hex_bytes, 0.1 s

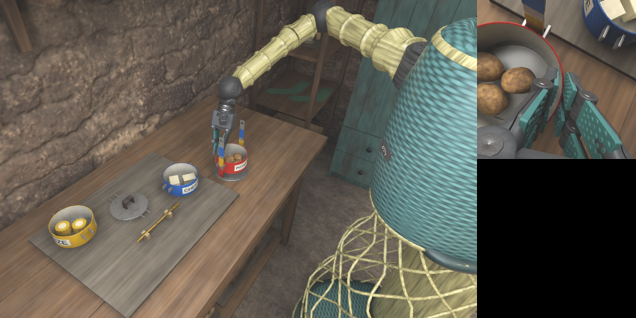R -47 742 960, -16 91 -38, -93 -2 36, 8. Base. Camera 824, 3 63 77, 100 -4 0

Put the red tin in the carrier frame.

7E0803848800800800FFF800800800
